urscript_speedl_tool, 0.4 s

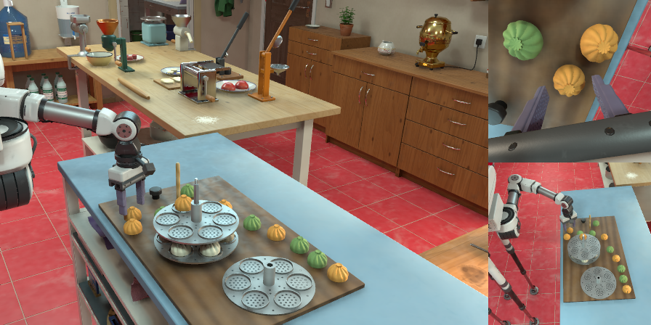R -278 650 1178, 1 100 -1, -48 0 -88, 60. Base. Camera 706, 1 40 92, 100 -4 0

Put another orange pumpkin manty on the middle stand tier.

speedl(in_tool([-0.001, -0.001, 0.037, 0.00, 0.00, 0.00]), a=5)
rq_move(153)
set_base([0.000, 0.000, 0.000])
